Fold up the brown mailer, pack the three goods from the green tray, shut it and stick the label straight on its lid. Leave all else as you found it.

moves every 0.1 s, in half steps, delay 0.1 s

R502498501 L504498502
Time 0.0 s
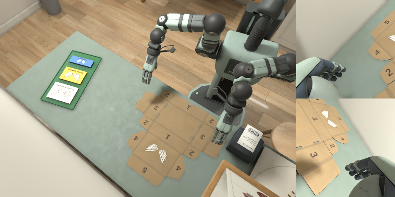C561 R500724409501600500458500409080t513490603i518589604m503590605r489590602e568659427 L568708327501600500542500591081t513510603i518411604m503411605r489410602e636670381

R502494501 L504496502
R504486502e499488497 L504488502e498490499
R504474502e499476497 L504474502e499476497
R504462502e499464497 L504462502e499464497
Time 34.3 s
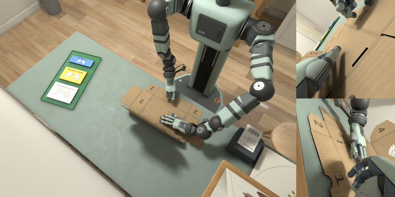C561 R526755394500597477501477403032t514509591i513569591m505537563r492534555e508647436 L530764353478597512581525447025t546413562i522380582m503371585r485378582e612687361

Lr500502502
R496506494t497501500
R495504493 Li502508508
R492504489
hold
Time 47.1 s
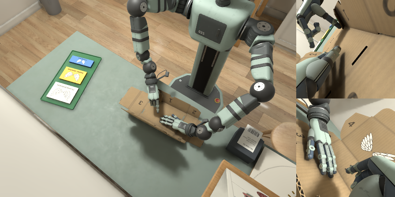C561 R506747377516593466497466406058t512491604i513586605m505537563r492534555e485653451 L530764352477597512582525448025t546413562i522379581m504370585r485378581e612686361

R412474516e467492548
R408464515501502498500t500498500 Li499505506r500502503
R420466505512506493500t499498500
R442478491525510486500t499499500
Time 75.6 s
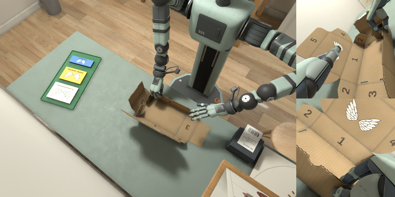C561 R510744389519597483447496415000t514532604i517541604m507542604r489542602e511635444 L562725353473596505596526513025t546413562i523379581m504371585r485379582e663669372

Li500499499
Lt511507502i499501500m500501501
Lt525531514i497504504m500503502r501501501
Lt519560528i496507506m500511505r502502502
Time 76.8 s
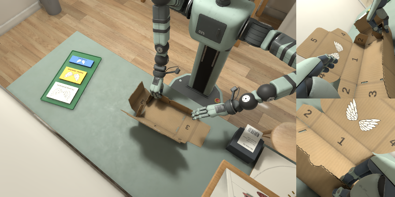C561 R510744389519597483447496415000t514532604i517541604m507542604r489542602e511635444 L562725353473596505596526514081t514530590i518390590m504389591r490389587e663669372

L453522532505466512500t499492506i500509507m500510507r500508507
L441528542506458514500t500490508i500510508m500511508r500510508
L443526539506458514500t500492506i500511507m500511507r500511507e455512473
L466516523505474509500t500494504i500511507m500511507r500512507e469512482
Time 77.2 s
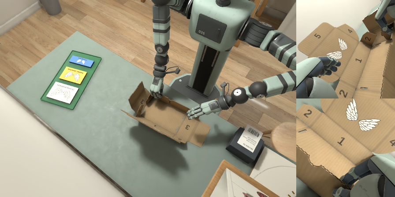C561 R510744389519597483447496415000t514532604i517541604m507542604r489542602e511635444 L554729359466594502589532534081t513524595i518398597m504399598r490397594e659670369

L488506507t500495502i500507504m500505503r500506504
L497500501t500495503i500506503m500505503r500505503
Lt500494503r500504502
Lt500497501i500503501m500502500
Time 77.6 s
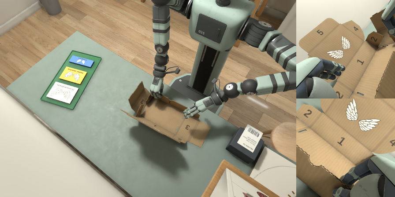C561 R510744389519597483447496415000t514532604i517541604m507542604r489542602e511635444 L550731362462593500583534544081t513516600i518410604m504408604r490407601e655671367

Lt500488503i500508502m500506501
L498500499t500498501i500498499m499500500
L497502496t500495502i500499500m500502501
Lt500504500i500492498m500498500
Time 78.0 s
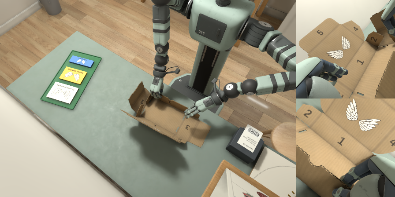C561 R510744389519597483447496415000t514532604i517541604m507542604r489542602e511635444 L550731362462593500583534544079t513508603i518419607m503413605r490410602e655671367

Lt500502500i500494498
hold
hold
hold
L498532499
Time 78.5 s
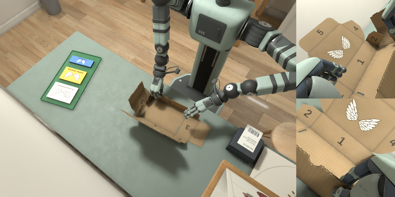C561 R510744389519597483447496415000t514532604i517541604m507542604r489542602e511635444 L550731361462593500583534544081t513511603i518413605m503411605r490410602e655671367

L498562495
L486564479
L469544464
L449524464
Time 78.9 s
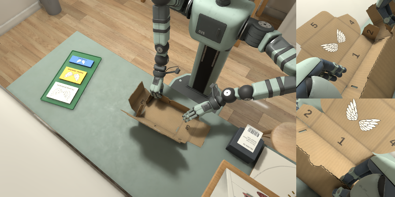C561 R510744389519597483447496415000t514532604i517541604m507542604r489542602e511635444 L549741360462593500583534544081t513511603i518413605m503411605r490410602e652675365

L436508471
L428502493
L428504520e431506486
L437508542t501498501
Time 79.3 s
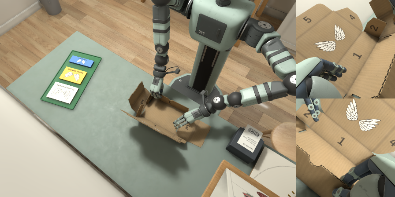C561 R510744389519597483447496415000t514532604i517541604m507542604r489542602e511635444 L536744354462593500583534544081t512512603i518413605m503411605r490410602e638675361

L449512553t502498501
L470508539
L492502512t503499501
L523492476
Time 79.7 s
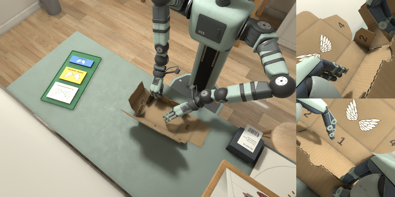C561 R510744389519597483447496415000t514532604i517541604m507542604r489542602e511635444 L526746363462593500583534544081t511510603i518413605m503411605r490410602e626677360

L548484448
L561472439500498500500
L563464440504498497500t500501500
L544468446516494490500t499501500e539480511
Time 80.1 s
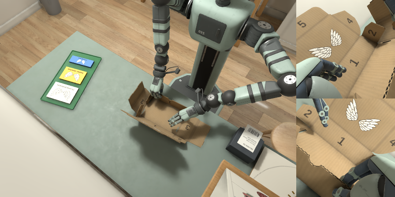C561 R510744389519597483447496415000t514532604i517541604m507542604r489542602e511635444 L534742355462593500583534545081t514509604i518412605m503411605r490410602e636674361

L520480450526490484500e496476503
L505488453531486482500e474472498
L500490455532486480500e462476497
L499490457532488480500
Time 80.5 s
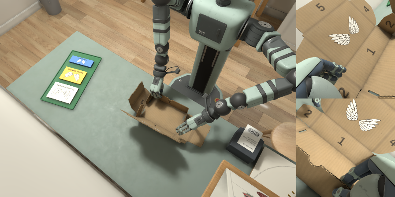C561 R510744389519597483447496415000t514532604i517541604m507542604r489542602e511635444 L540737344471595513582518554081t513510603i518412605m503411605r490410602e639669362

L502492456530488479500
L502490456529488481500
L503492457529488481500
L503496459531488482500
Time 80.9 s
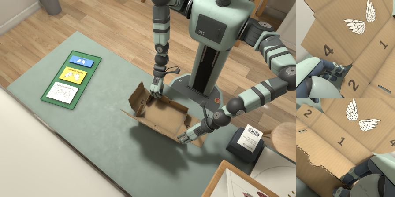C561 R510744389519597483447496415000t514532604i517541604m507542604r489542602e511635444 L541735335483593532577492563081t513510603i518412605m503411605r490410602e629665361

L503504463529488481500
L504534484520492487500
L506560510507496495500
L515550541
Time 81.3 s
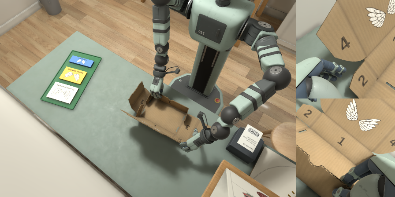C561 R510744389519597483447496415000t514532604i517541604m507542604r489542602e511635444 L542737329491587549570470565081t513510603i518412605m503411605r490410602e616666362

L522524569500500500500
L510504583
L491502585496500500500
L469508572482504500500e504500500
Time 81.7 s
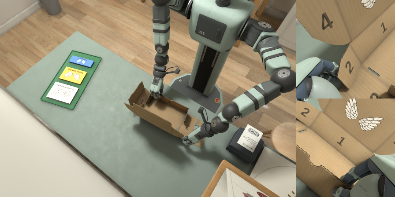C561 R510744389519597483447496415000t514532604i517541604m507542604r489542602e511635444 L546744341491586550569470565081t513510603i517411604m503411605r490410602e625667361

L450512551472506502500
L430518532477504502500
L421518519488502501500i502498500
L445512508496502500500
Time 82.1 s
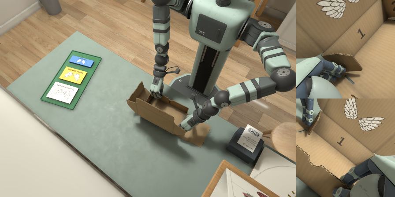C561 R510744389519597483447496415000t514532604i517541604m507542604r489542602e511635444 L537746352491593536571481568081t513510603i516413605m503411605r490410602e621667361

L479502501
R504526506504500500500 L519496494
L546492489i499500500r500497499
L558488486m500499500
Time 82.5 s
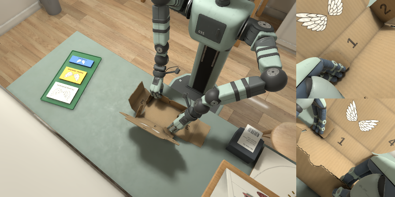C561 R510744389519597484447496415000t514532604i517541604m507542604r489542602e511635444 L532747353491594534572482567081t512510603i518410604m504411606r490411603e616668361

L555488487r500499500
L535494493
Lr500501500
hold
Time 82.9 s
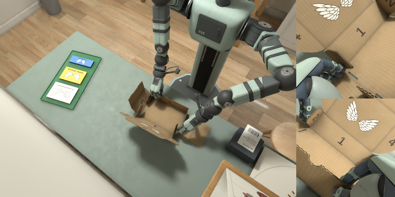C561 R510744389519597484447496415000t514532604i517541604m507542604r489542602e511635444 L542745351491594534572483568081t513510603i517410604m504410606r490409602e626666361

hold
hold
Li501501500
L523492485499500502500t500504498i501496498m500496498r500496498
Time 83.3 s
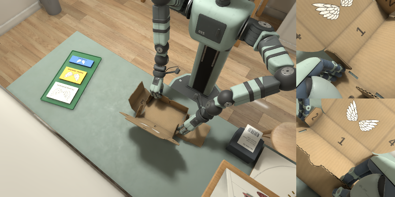C561 R510744389519597484447496415000t514532604i517541604m507542604r489542602e511635444 L542745351491594534572482568081t513510603i517410604m504410606r490410602e626666361

L565480459501500503500t500508496i500493496m500492496r500492496
L569470456505494516500t500511494i500489494m500490494r500491495e589512510
L529468483513486533500t499511493i500489492m500489492r500492495e586530511
L488468507517482546500t498508494i500491494m500492494r500492494
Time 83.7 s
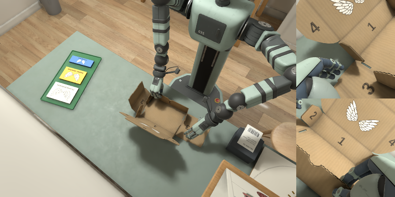C561 R510744389519597484447496415000t514532604i517541604m507542604r489542602e511635444 L552741344485592535571485568081t513517600i518404600m503403602r490403599e638666362

L463468520518480549500t500505496
L458468522517480551500i500498499r500496497
L459470524517480551500
L462472523518480549500
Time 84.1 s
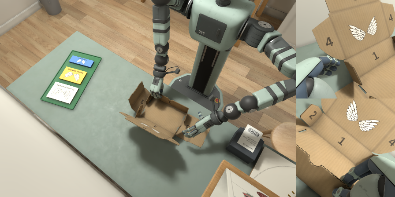C561 R510744389519597484447496415000t514532604i517541604m507542604r489542602e511635444 L545734348450575542564500577081t512526594i518396595m503396596r489396593e649675364

L459472524518480549500
L456472525517480551500
L455472527516480553500
L465478521514484540500
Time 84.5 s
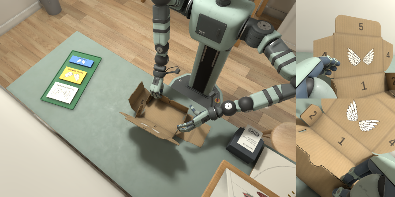C561 R510744389519597484447496415000t514532604i517541604m507542604r489542602e511635444 L536726353421545541550509586081t512526594i518396595m503395596r489395593e651684364

hold
L495496502502498505500
hold
hold
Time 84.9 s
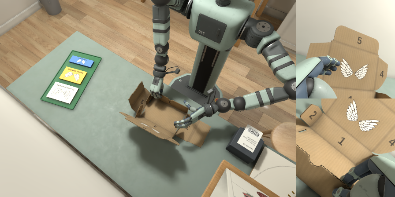C561 R510744389519597484447496415000t514532604i517541604m507542604r489542602e511635444 L532722356411527537542511590081t512526594i518396595m503395596r489395593e648689364

L491520491505500498500
L485536481510500494500
L482544478512500493500
L484542479512500495500
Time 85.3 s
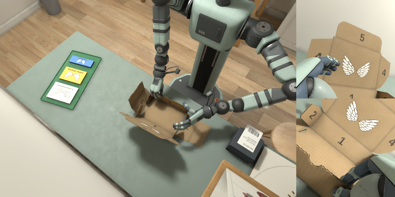C561 R510744389519597484447496415000t514532604i517541604m507542604r489542602e511635444 L530726354412527538542507591081t512526594i518396595m503395596r489395593e646690363

L490538488508500497500
L496530496
L500518504
L504508511498500499500e507510504
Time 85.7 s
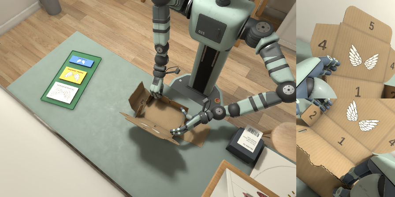C561 R510744389519597484447496415000t514532604i517541604m507542604r489542602e511635444 L528734351413527540542501591081t512526594i518396595m503395596r490395592e642693362

L508506515497500501500
L511508519497500501500r498501501
L512508521497500501500
R503524508 L511510523497500501500r497502502
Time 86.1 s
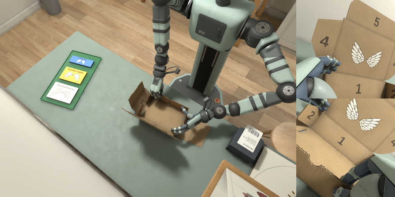C561 R510744389519597484447496415000t514532604i517541604m507542604r489542602e511635444 L530735353412527539542504591081t512526594i518396595m504395596r492393591e644694363

L509512522r496503502
L509514522501500498500
L510516521r495504502
L509518518
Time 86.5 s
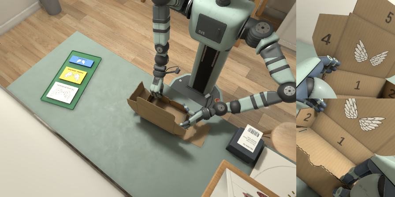C561 R510744389519597484447496415000t514532604i517541604m507542604r489542602e511635444 L532736358412527538542507591081t512526594i518396595m504395596r493393591e646695364

L506520514501500498500r494503502
L504524511497500501500
L501526507495500502500r493502502
R502526505 L501526503492500503500
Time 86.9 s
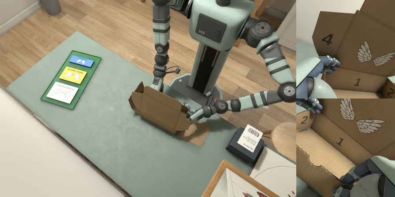C561 R511744389519597484447496415000t514532604i517541604m507542604r489542602e511635444 L534737361411527538541510590081t513526594i518396595m504395596r494395592e646697364

L501524503
Lt494499501r492502502
Lr492502502
Lt492499500r491502502
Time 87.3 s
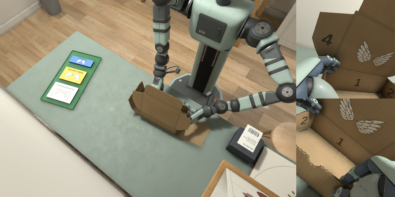C561 R511744389519597484447496415000t514532604i517541604m507542604r489542602e511635444 L534738361411527536541515590081t519526594i518396595m504395596r493395593e646699365

L498522499t490500500
L496522498506500496500t489500500r490502501
L496522498509500495500t488499500
L498522499509500495500t488499500r489503501
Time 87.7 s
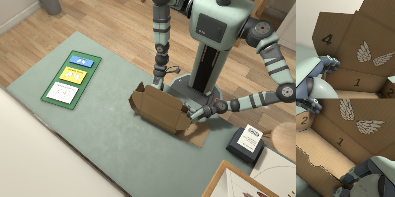C561 R511744389519597484447496415000t514532604i517541604m507542604r489542602e511635444 L534738361411527537541514590081t517526594i518396595m504395596r493395593e646699365

Lt488499499
Lt488499499r488503502
L499526497
L499526497t489498500r488503502
L498524495512500495500r487503502
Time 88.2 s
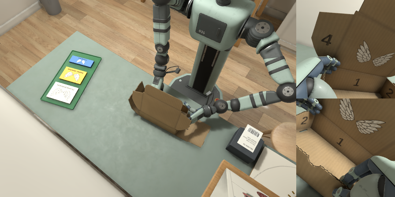C561 R511744389519597484447496415000t514532604i517541604m507542604r489542602e511635444 L534737362411527537541513590081t513526594i518396595m504395596r492395592e646698364

L498520495518500491500
L498516495523500489500r486504502
L497514492526502488500
L497516492522502491500t498499500
